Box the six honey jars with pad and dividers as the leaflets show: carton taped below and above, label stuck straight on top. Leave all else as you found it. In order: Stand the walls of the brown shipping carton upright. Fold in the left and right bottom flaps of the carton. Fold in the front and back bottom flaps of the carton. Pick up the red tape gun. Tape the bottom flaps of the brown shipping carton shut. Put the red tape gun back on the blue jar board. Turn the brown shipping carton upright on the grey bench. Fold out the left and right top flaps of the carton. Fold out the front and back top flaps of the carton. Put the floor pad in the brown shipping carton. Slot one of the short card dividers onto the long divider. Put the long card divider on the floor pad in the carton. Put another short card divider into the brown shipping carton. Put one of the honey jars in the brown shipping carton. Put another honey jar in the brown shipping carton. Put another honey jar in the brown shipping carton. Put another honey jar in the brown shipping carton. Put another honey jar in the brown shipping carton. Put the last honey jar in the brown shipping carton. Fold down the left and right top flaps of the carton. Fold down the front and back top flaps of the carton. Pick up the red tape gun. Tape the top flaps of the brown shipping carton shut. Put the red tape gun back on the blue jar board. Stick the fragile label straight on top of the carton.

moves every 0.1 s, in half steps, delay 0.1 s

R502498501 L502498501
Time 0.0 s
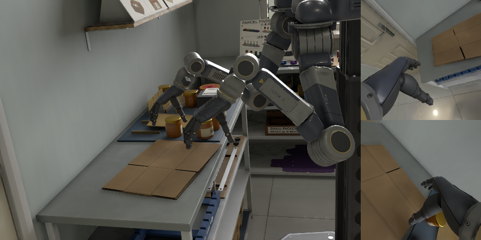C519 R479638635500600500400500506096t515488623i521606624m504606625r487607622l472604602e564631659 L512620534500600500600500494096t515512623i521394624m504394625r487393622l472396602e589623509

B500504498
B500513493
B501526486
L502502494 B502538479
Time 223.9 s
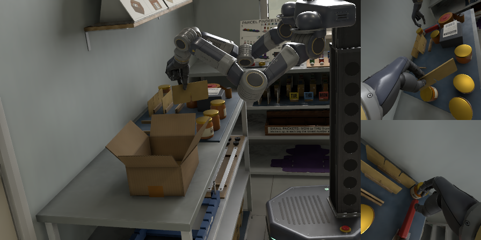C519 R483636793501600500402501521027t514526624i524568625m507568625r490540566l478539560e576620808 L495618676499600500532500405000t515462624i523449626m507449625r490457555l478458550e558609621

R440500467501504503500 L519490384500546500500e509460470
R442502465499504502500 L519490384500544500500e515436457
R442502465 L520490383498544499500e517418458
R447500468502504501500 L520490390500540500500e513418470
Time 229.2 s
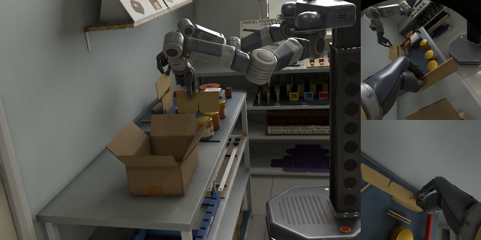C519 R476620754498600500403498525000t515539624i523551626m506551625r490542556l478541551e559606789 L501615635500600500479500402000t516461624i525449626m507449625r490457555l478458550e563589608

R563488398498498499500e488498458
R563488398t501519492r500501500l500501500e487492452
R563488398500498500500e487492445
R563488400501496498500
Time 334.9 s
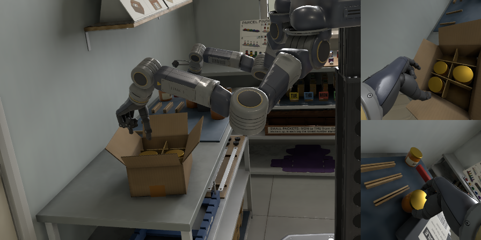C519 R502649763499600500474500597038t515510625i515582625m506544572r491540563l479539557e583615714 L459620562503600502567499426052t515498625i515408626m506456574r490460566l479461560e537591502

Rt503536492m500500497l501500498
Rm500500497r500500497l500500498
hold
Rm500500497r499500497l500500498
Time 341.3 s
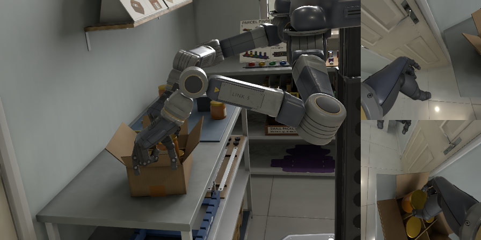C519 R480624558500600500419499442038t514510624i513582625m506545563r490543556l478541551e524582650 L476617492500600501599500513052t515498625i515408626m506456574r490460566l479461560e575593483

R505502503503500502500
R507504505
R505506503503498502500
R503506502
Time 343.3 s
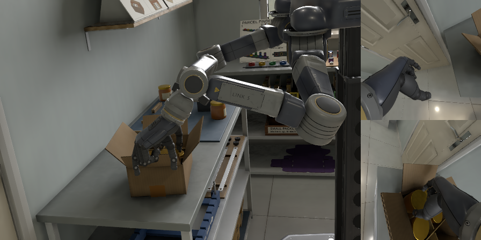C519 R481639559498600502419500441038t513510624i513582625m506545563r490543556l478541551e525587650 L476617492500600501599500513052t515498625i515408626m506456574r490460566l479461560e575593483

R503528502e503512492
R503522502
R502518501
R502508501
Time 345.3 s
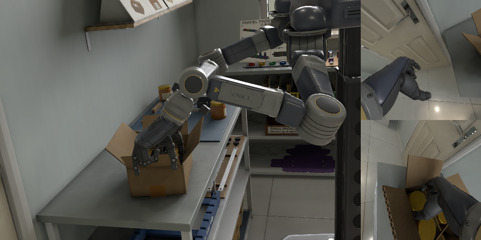C519 R481644559498600502419500441046t515504624i514588625m506543572r490541561l479539557e526591650 L476617492500600501599500513052t515498625i515408626m506456574r490460566l479461560e575593484

R501414503t500497500i500504500m500500501r500500502e488458497
R502400501r500500502e488448497
R504392508t499499500r500500502l501500501e488444499
R513404541
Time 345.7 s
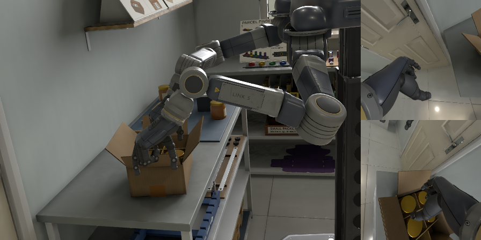C519 R481625559498600502419500441051t515501624i515592625m506543574r490541564l478539559e524582650 L476617492500600501599500513052t515498625i515408626m506456574r490460566l479461560e575593484

R525424577i500501500r500499501
R532450599r500499501
R534470606501498498500e508500598
R535488609501496498500r500500501e518508602
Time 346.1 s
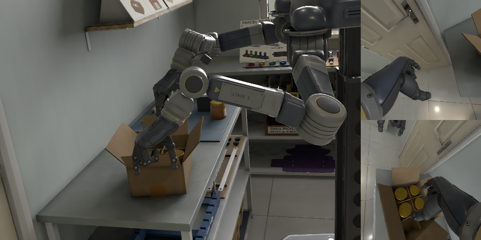C519 R486610576498600502419499441052t515501624i515592625m506543574r490540565l479539559e523577664 L476617492500600501599500513052t515498625i515408626m506456574r490460566l479461560e575593483

R535496611501496498500t500499500e528518604
R537500612499496497500e539520606
R539502614499496497500i500501500e548520603
R539502614e558522600
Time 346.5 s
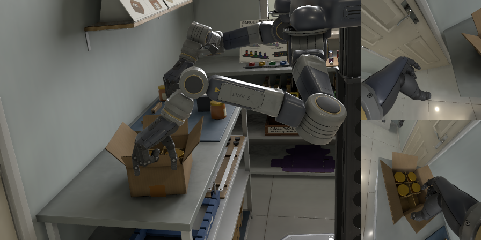C519 R494609600498600502421499438052t515501624i515593625m506543574r490540566l479539560e529579687 L476617492500600501599500513052t515498625i515408626m506456574r490460566l479461560e575593484

R537502612499496497500e568522595
R537500612
R537500612501496498500t500499500
R537500612501496498500
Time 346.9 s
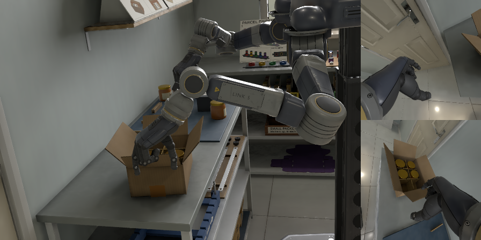C519 R502609624499600501423500437053t515501624i515593625m506543574r490540566l479539560e544584708 L476617492499600501599500513052t515498625i515408626m506456574r490460566l479461560e575593483

R536500614499496497500i500501500e605526567
R537500615498496499500e611524554
R537500612498496499500e610526541
R537500612e608522530
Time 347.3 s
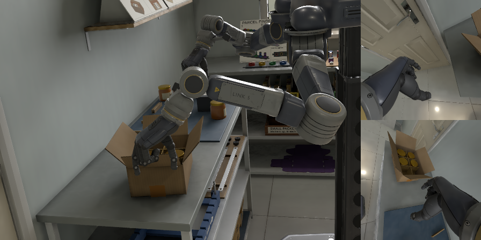C519 R510609649499600501425499434054t515500624i515594625m506543574r490540566l479539560e567591723 L476617492499600501599500513052t515498625i515408626m506456574r490460566l479461560e575593484

R537500612501496498500t500499500
R535500611501496498500
R535500611i500501500
R535502611499498497500
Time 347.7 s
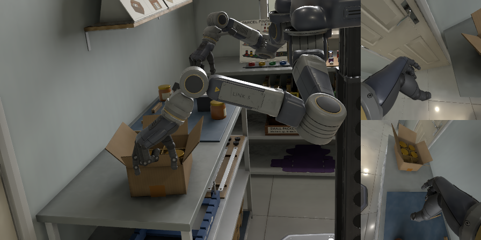C519 R518609674499600501426500432055t515499624i515594625m506543574r490540566l479539560e590596727 L476617492499600501599500513052t515498625i515408626m506456574r490460566l479461560e575593484

R536506607499496497500e564508495
R532520599e557510491
R528538590500498500500e547520484
R525562573500498500500e540532477
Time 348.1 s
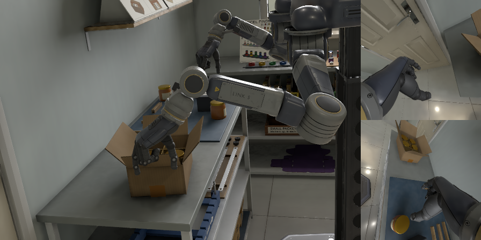C519 R525612697500600500428500431056t515499624i515595625m506543574r490540566l479539560e606600725 L476617492499600501599500513052t515498625i515408626m506456574r490460566l479461560e575593484

R523580562501498498500e535536473
R518592556e528538470
R514592546e521538469
R511558527e512522482
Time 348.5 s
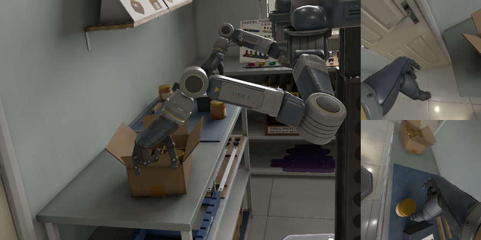C519 R529631710500600499428500430056t515499624i515595625m506543574r490540566l479539560e614608719 L476617492500600501599500513052t515498625i515408626m506456574r490460566l479461560e575593484

hold
hold
R501498498
R503502499i500499500
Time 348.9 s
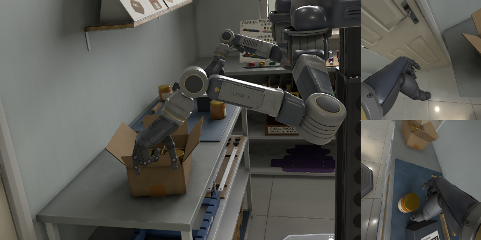C519 R530636712500600500428500430056t515499624i515595625m506543574r490540566l479539560e616611716 L476617492500600501599500513052t515498625i515408626m506456574r490460566l479461560e575593484

R502522501502498501500t501507501i501493501r500500499
R503542502t500503500i500497500r500499500
R504544501t500506501i500494501r500500499
R504536501t501515500i501485500m500500497r500500497l500500498
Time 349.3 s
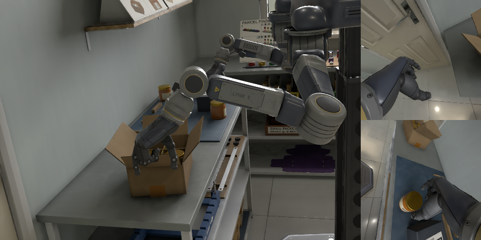C519 R530642713500600501429501429049t515503625i515591626m506543574r490540566l479539560e616613715 L476617492500600501599500513052t515498625i515408626m506456574r490460566l479461560e575593484

R502530501t500500499i500501500m500500501r500501500l500499500
R500526500t500508499i500492499m500500499r500501500l500500499
R503520502t500516498i501482498m500500497r500501498l500500498
R503506502i502479498m500500497r500500497l501500497
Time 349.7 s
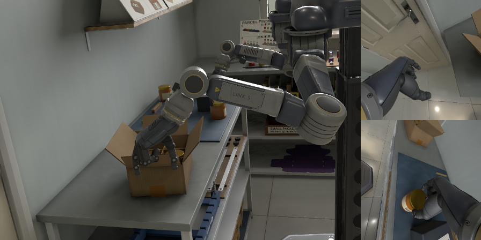C519 R530648712500600500429500429039t515510625i515585626m506543573r490541565l479539558e617616712 L476617492499600501599500513052t515498625i515408626m506456574r490460566l479461560e575593484

Rt501519497i502478497m500500497r500500497l501501497
Rt501520497i502477497m500500497r500500497
Rt501522497i502476497l500501498
Ri502475496m500501498r500501498
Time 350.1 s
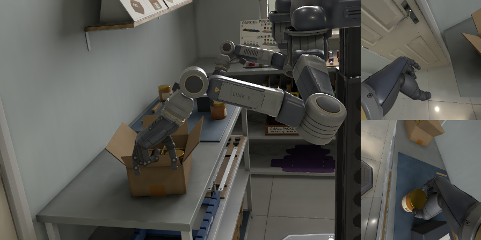C519 R530648713500600500429500429037t515512624i515584626m506543568r490541561l479540555e617616711 L476617492500600501599500513052t515498625i515408626m506456574r490460566l479461560e575593484

Rt502524496i502474496m500501498l500501499
R502500501t502525496i502473496r500501498l500501499
R503482502t502527495i503472495
R503464502
R501452498t502529494i503470494m500500499l500500499e498476521
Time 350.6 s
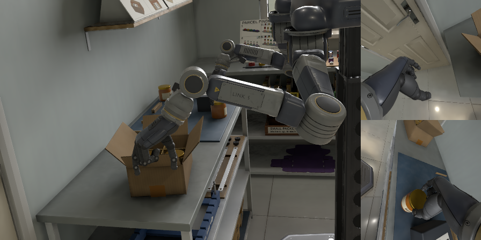C519 R531646713500600501429501430038t515511624i515583626m506544566r490542558l478541553e617616712 L476617492500600501599500513052t515498625i515408626m506456574r490460566l479461560e575593484

R501442496t503530494i503469494
R496420488t502531493i503468493m500500498r499501499
R490398479t502532493i503467493
R486388474499502502500t502533492i503466492l500500499e472448541
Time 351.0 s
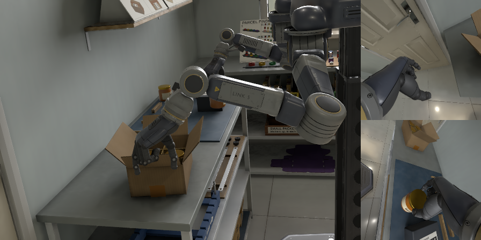C519 R530631711500600501429500430037t515512624i515583625m506544564r490543558l478541552e615611717 L476617492499600501599500513052t515498625i515408626m506456574r490460566l479461560e575593484

R486390471t502534492i504465492m500501499r500500499e470440540
R483400464500502500500t502535492i505464492e464444536
R477414455e455450530
R470434445500502500500e450458524
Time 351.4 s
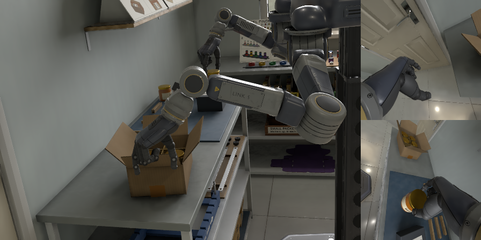C519 R525609704500600501428500431038t515512624i515583626m506545563r490543557l478541551e609599725 L476617492499600501599500513052t515498625i515408626m506456574r490460566l479461560e575593484

R463452434e446464519
R456470419499504502500e439472511
R450486410e429476505
R446494405500504500500e418478500
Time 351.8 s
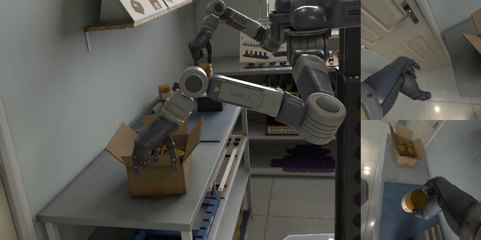C519 R516600688500600501427500432038t515512624i515583626m506545563r490543557l478541551e596590729 L476617492500600501599500513052t515498625i515408626m506456574r490460566l479461560e575593484

R445496404e414476495
R446498402499504502500e413476486
R446498402499504502500e410476480
R446498402499504502500e405476469
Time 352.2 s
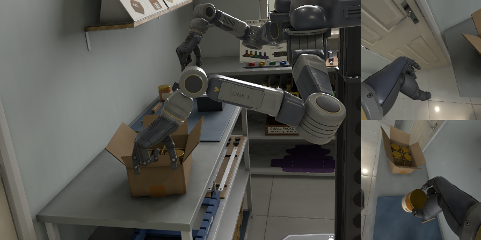C519 R503600666500600501425501434038t515512624i515583626m506545563r490543557l478541551e577585728 L476617492500600501599500513052t515498625i515408626m506456574r490460566l479461560e575593484

R445498404499504502500e408472464
R445496404499504502500
R445496404499504502500
R446496402501504503500t504535491i503464491r500501499l500501499
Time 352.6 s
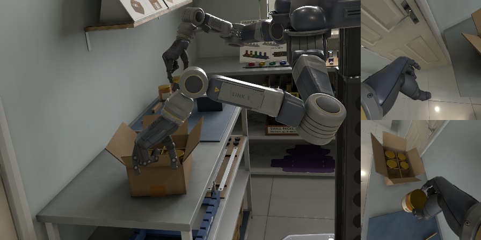C519 R490600644501600500423501436038t515512624i515583626m506545563r490543557l478541551e557579720 L476617492500600501599500513052t515498625i515408626m506456574r490460566l479461560e575593483

R446498405501506503500e420474429
R445498404e428476424
R445498407499504502500e434478419
R447504408499504502500e442486414
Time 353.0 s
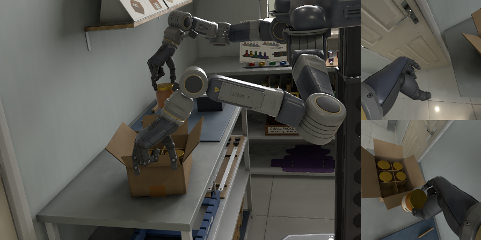C519 R477600622500600500421501438038t517512624i514583625m506545563r490543556l478542550e539573705 L476617492500600501599500513052t515498625i515408626m506456574r490460566l479461560e575593484

R448514413501504503500e451494413
R453538424501504503500t501535492e464504425
R463560441
R478566465
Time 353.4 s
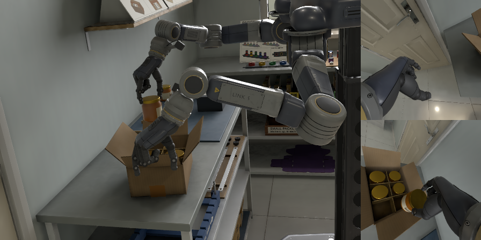C519 R466607603500600501420501441038t517512624i514583625m506545563r490543556l478542550e528572686 L476617491500600501599500513052t515498625i515408626m506456574r490460566l479461560e575593484

R491568489
R498566503
R503560507e504530501
R504536505
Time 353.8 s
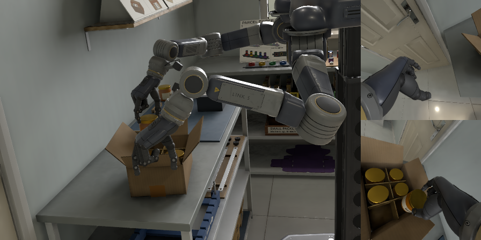C519 R464622600500600501419500441038t517512624i514583625m506545563r490543556l478542550e527580681 L476617492500600501599500513052t515498625i515408626m506456574r490460566l479461560e575593484

Rt500535492
hold
hold
hold
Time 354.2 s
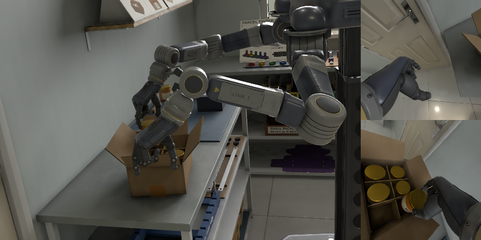C519 R464625600499600501419500441038t515512624i514583625m506545563r490543556l478542550e527582682 L476617492500600501599500513052t515498625i515408626m506456574r490460566l479461560e575593483

R504498505
R506500509498502499500
R509500511
R507500507
